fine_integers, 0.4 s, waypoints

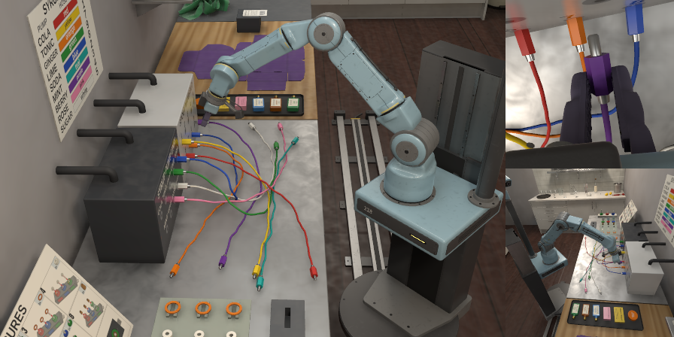R 398 -562 140, 30 -30 -91, -70 -71 0, 16. Base. Camera 1356 788 1128, -53 -62 -58, -74 67 -3
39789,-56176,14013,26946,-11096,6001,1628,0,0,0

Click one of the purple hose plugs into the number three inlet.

40487,-58179,14163,26943,-11082,6011,46,-10,-7,1
